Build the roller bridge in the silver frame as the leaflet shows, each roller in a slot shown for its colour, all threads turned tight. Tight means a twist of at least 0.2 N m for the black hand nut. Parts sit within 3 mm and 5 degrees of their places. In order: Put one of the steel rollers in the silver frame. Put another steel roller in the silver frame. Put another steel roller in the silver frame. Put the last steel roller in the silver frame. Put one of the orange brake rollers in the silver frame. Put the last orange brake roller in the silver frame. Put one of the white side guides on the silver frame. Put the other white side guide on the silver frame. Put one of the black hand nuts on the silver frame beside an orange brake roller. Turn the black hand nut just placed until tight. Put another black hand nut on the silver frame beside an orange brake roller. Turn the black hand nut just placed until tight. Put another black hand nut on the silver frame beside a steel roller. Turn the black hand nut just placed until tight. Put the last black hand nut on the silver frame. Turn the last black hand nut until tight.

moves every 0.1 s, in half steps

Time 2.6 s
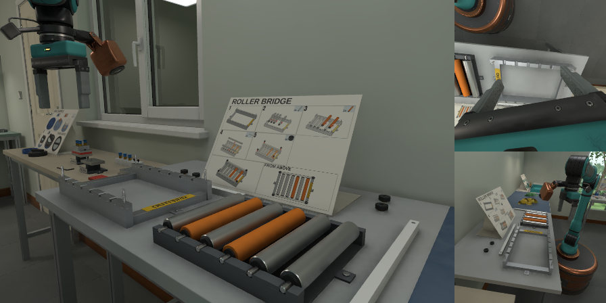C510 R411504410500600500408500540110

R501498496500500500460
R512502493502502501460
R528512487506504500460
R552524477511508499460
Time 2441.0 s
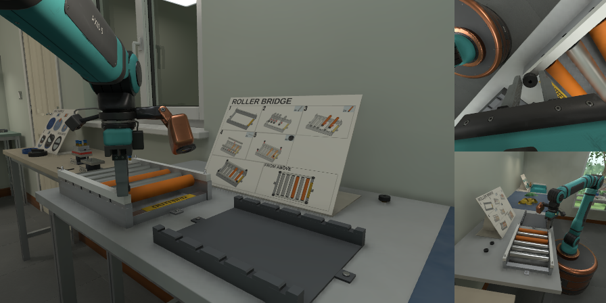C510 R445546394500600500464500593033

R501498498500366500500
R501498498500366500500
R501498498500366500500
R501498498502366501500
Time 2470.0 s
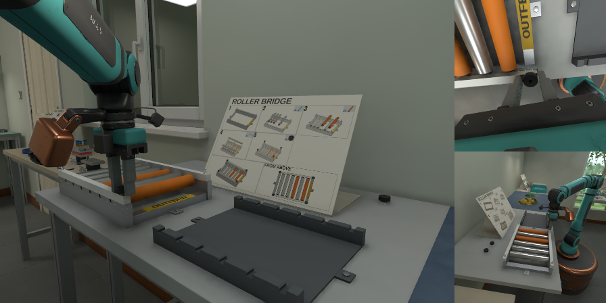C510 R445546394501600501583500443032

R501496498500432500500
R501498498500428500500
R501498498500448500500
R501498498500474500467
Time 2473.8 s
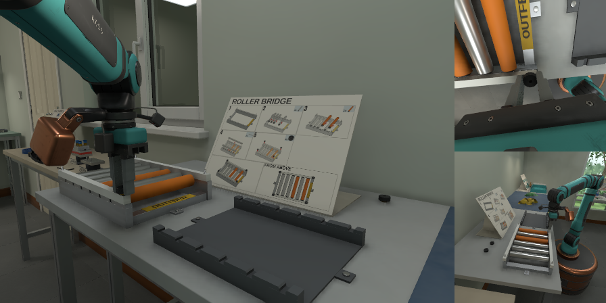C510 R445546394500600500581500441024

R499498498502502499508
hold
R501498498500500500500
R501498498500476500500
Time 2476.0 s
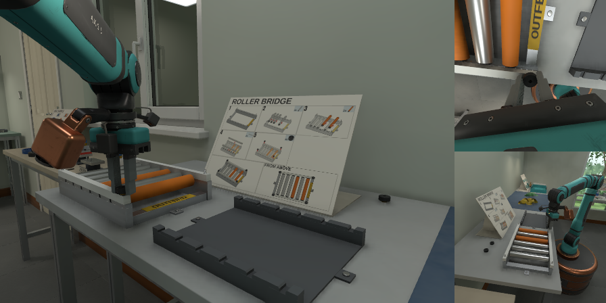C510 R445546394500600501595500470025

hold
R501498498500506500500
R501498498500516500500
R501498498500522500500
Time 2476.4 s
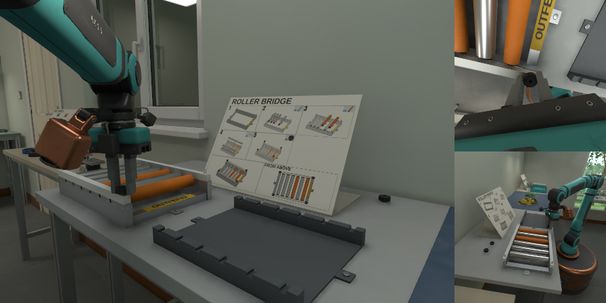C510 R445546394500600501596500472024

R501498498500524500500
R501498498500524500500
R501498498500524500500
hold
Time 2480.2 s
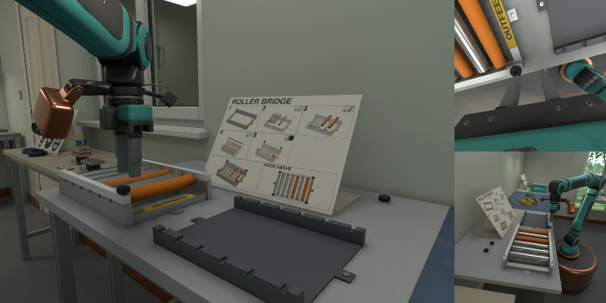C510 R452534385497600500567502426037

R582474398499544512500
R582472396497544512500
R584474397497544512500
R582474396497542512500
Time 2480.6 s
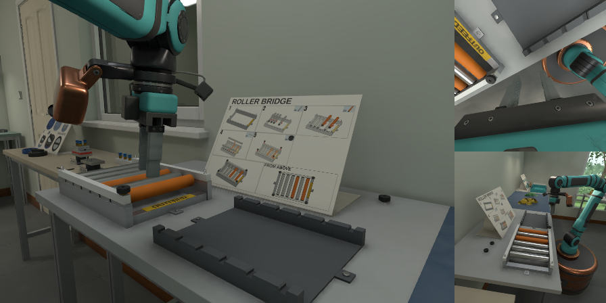C510 R467530368488599501546506411037

R581474400497542512500
R576476403497540510500
R575478408495540509500
R572478412495538509500
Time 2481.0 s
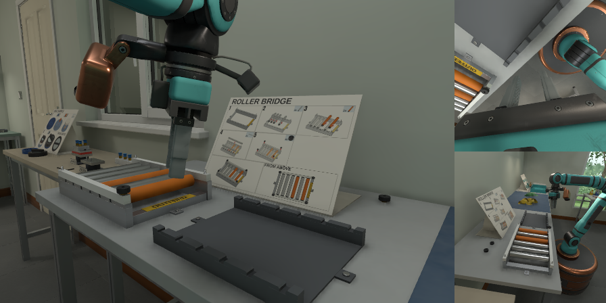C510 R480526351481598503523508403037

R569478415495536509500
R568480419495534509500
R569480421496534507500
R570482426496536507500
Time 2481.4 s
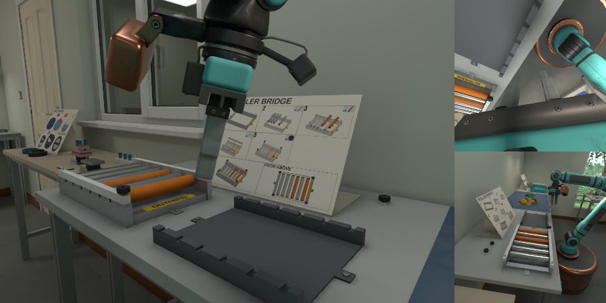C510 R492522337476597506501507400037

R573482431497538510500
R580486437497542510500
R585488448499544510500
R587492462499546510500
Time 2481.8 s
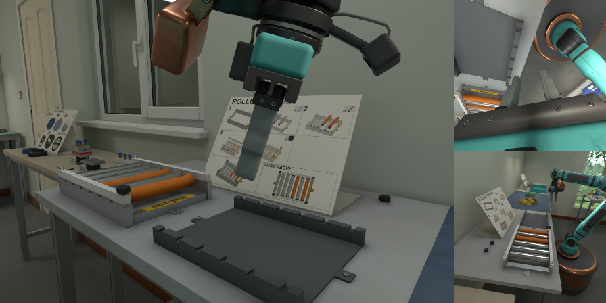C510 R505519326472595512477506403037

R588496481501546511500
R588502497504546509500
R587506516506544508500
R583510531508544508500
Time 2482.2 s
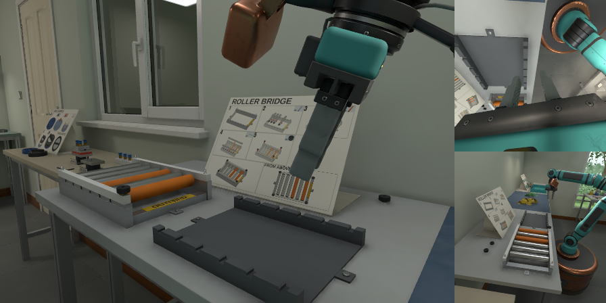C510 R520519325470593522451505413037

R582514549508544508500
R580518565511546507500
R580522580511546505500
R578524594514546504500
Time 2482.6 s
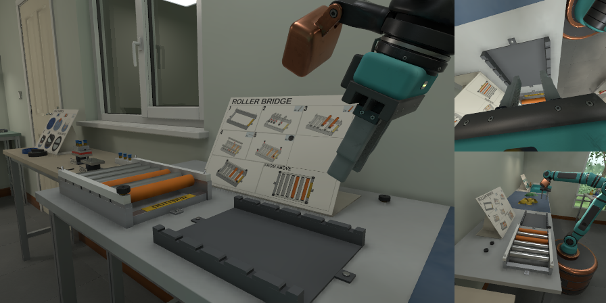C510 R534522335473590535430506429037

R577528604514544504500
R575528612515544504500
R577530614515546504500
R577530614515546504500
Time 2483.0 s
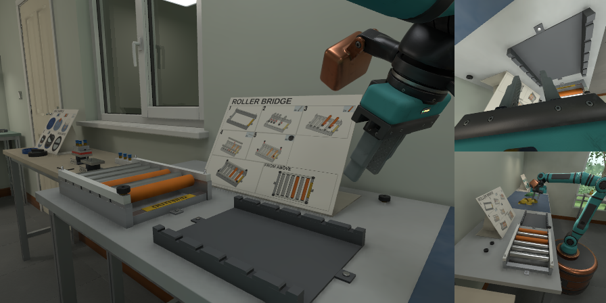C510 R547528354481586547413508451037

R577530614516546502500
R577530614516546502500
R577528612516546502500
R577528612516546502500
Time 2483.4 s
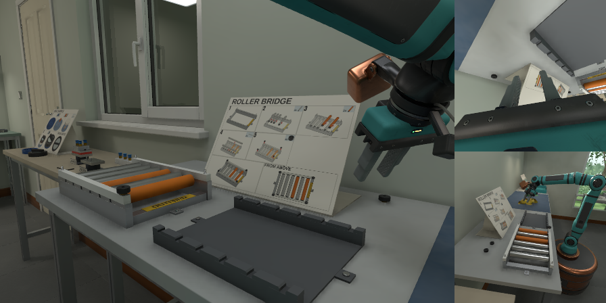C510 R561533374493582557403508477037

R579528613516544502500
R577528612516544502500
R578528610516546502500
R578528610516546502500
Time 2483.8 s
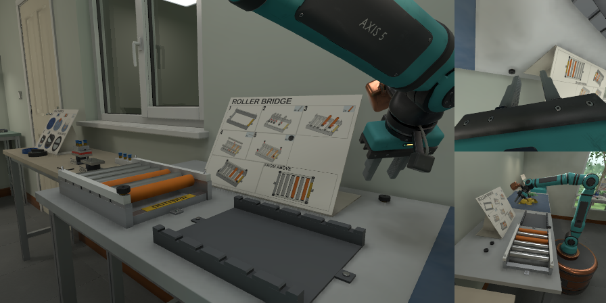C510 R575539393507577564400506504037

R578528610516546502500
R576528610514544502500
R570530600514540502500
R561530589512534501500
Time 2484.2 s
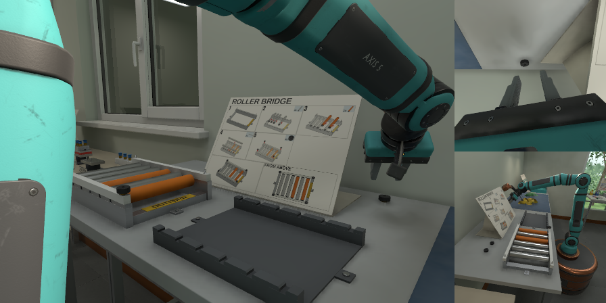C510 R588544411523572566405502530037

R544534568510526501500
R529534547
R513526526
R505514514501502498500
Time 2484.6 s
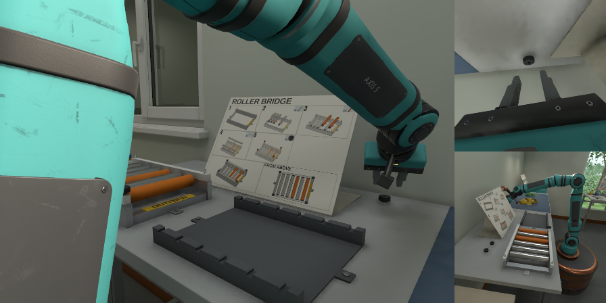C510 R595550421529569566409500541037

hold
hold
R496498499500500500500
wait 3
R496496499
hold
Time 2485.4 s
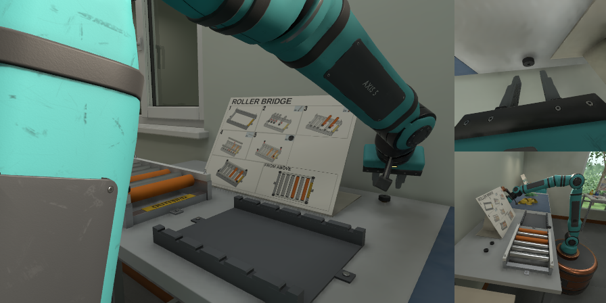C510 R595551422530569565409500541037

R496496501
hold
hold
hold
R501512504
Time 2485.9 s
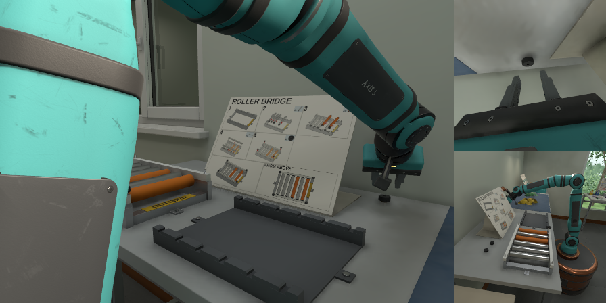C510 R594551422530569565409500541037

R505528512
R508540517
R508540517
R505532514
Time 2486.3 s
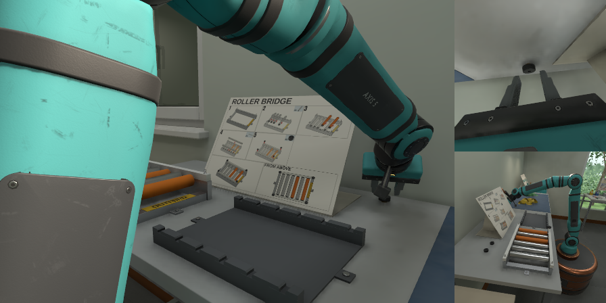C510 R596557424530569565409500541037

R503528513
R502518509
hold
hold
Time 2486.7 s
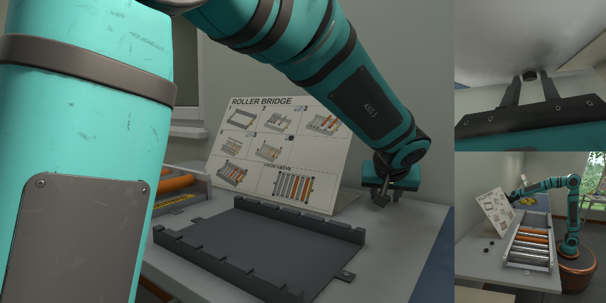C510 R597561426530569565409500541037

hold
R498496499500500500462
hold
hold
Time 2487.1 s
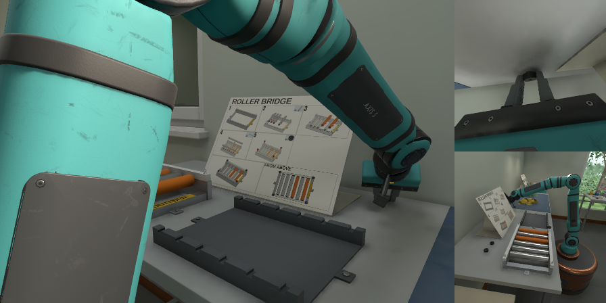C510 R597561426530570565409500541025

hold
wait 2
R495478495
R493456488
R486436467
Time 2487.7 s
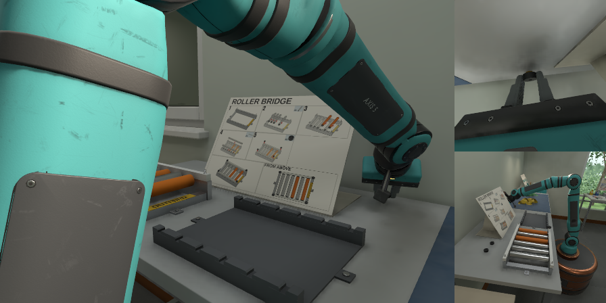C510 R596557425530569565409500541025

R480430445
R471428417
R465426401
R461426392
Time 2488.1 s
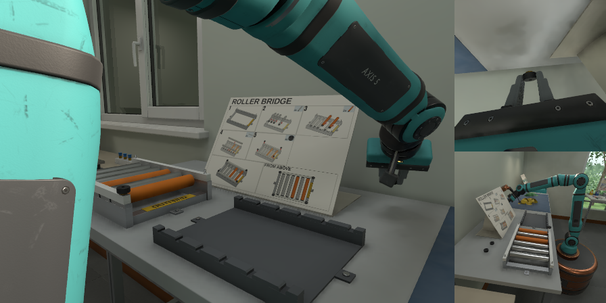C510 R592545411530569566409500541025

R460428389
R460428389
R460428388
R460426388
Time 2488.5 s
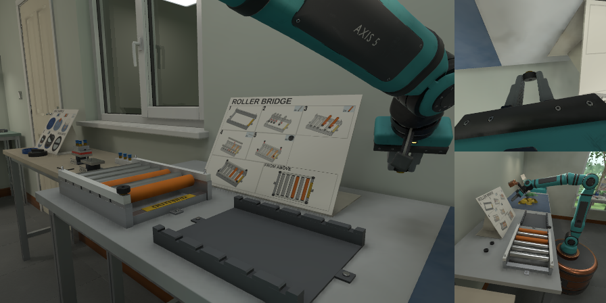C510 R585533392530569566409500541025

R460426388
R460426388
R460426389
R455426390
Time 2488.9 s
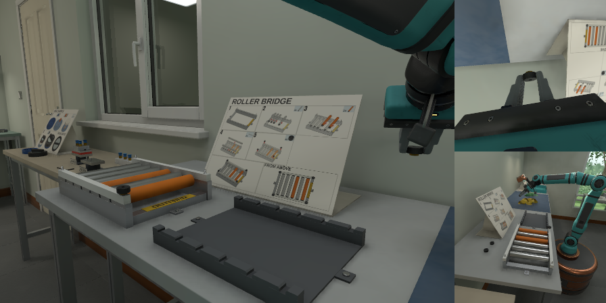C510 R579521373530569566409500541025

R448426395
R437428404500498500500
R422434421
R407448452500496500500
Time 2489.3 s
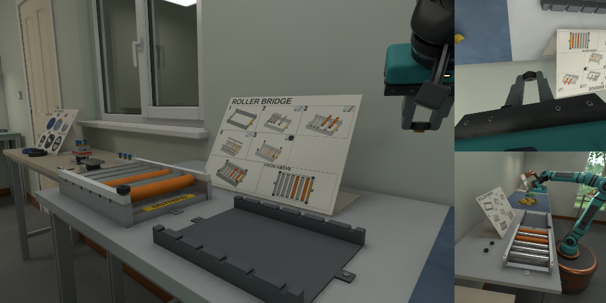C510 R568509357529569566409500541025

R396462486498494499500
R391484526498492499500
R391500557499492502500
R395514581501492502500
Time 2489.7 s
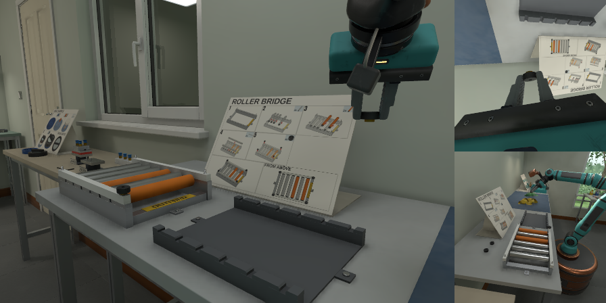C510 R549507362527570566407501537024

R402522591502492501500
R407528597502490501500
R410530600502490501500
R410530602502490501500
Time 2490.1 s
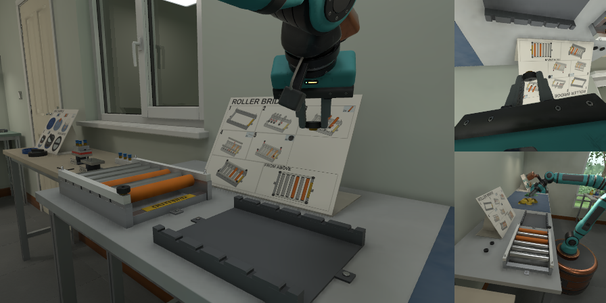C510 R534512379524570568405501532024

R412530602502492501500
R410530602502492501500
R410532602501492502500
R409532604501492502500
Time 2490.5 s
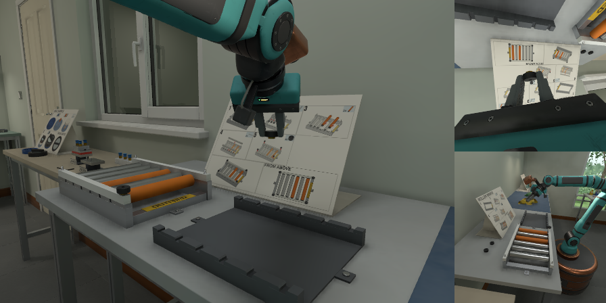C510 R518517396521570569404501528024

R411530604500492500500
R411530604500492500500
R410530602502492501500
R410530602502492501500
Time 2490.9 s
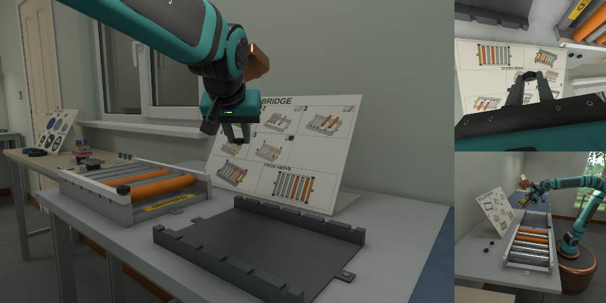C510 R503523414518570569403501525024

R410530602502492501500
R412532600501492502500
R418534594501492502500
R433538577501492502500
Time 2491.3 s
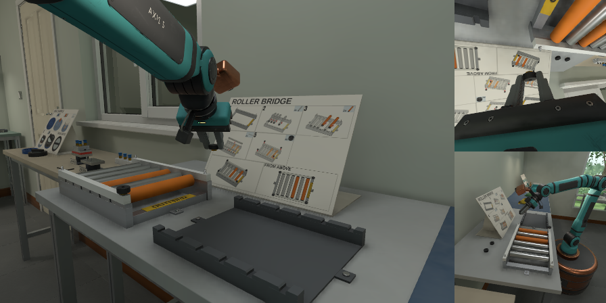C510 R489529431515570570402500520024

R452544555
R472546534
R486542515
R495528505
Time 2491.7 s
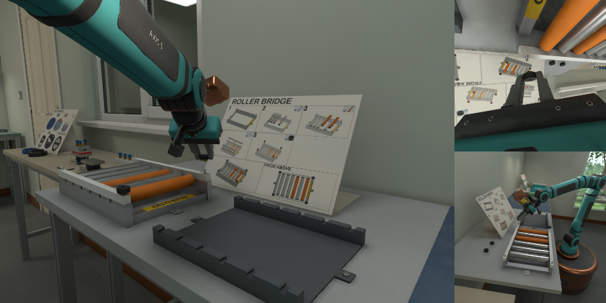C510 R484536437513569571402500519024

R498514499
hold
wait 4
R502498499
hold
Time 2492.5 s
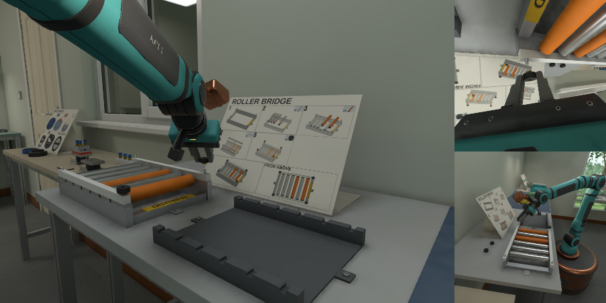C510 R484538437513569571402500519024

hold
hold
hold
R499500498
R501504498
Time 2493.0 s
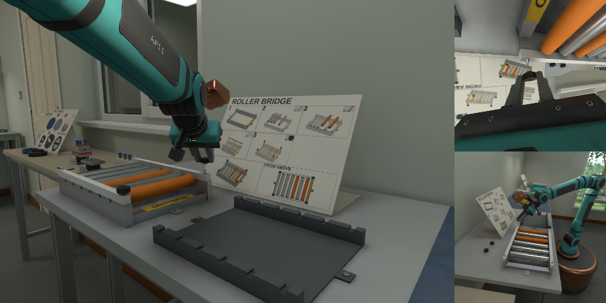C510 R484538437513569571402500519024

R501508498
R501510498
R501510498
R501510498
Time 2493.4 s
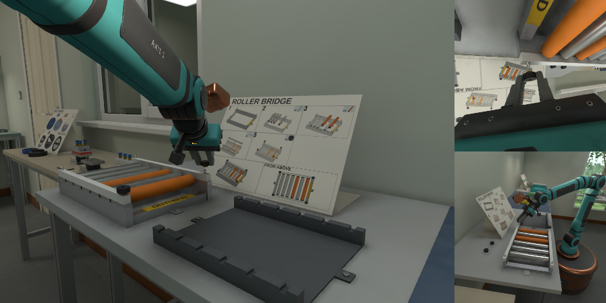C510 R484540437513569571402500519024

R501510498
R501510498
R499508498
R499508498
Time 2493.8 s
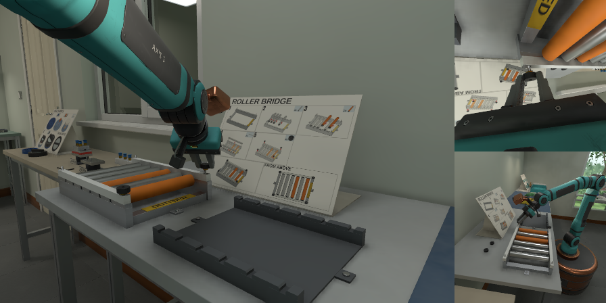C510 R484542437513569571402500519024

R499510498
R500512500
R500510500
R502504501501500498500
